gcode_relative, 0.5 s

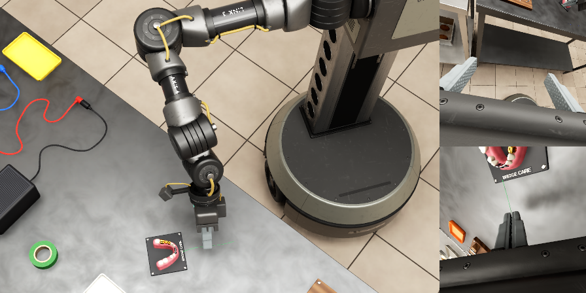R 440 -635 42, 52 -9 -85, -84 14 -53, 1. L 505 74 216, 19 -76 -62, -90 -39 20, 110. Camera 934 -780 1578, -42 14 -90, 27 96 2

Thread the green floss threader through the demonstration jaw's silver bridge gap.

T1 G91 G1 X-6.1 Y-5.0 Z-6.8 A0.0 B0.0 C0.0 S5.0
